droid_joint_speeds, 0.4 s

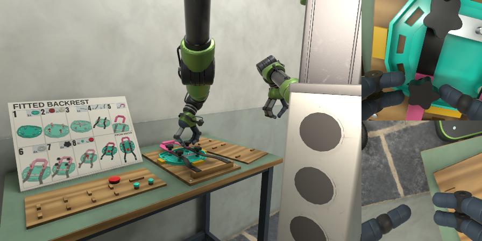R joints 29 -15 128 -37 -95 -120, 307 -426 167, 0 0 -100, 15 99 0, 23, tips 0 -20 129, 12 20 131, -12 20 131. L joints -40 35 44 -27 -108 -44, 511 -82 48, 0 0 -100, -12 99 0, 36, tips 0 27 130, 12 -26 131, -12 -26 130. Torso joints 741. Base. Camera -286 511 355, 80 -56 -19, -57 -82 0

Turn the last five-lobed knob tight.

[0.00, 0.00, 0.00, 0.00, 0.00, 0.00, 0.82, 0.000, 0.000, 0.000, 0.000, 0.000, 0.000, 0.000, 0.000, 0.000, 0.24, 0.13, -0.24, 1.27, -0.11, 1.97, 0.71, 0.000, 0.003, 0.000, 0.000, 0.000, 0.000, 0.000, 0.000, 0.000, 0.000, 0.000, 0.000, 0.000]
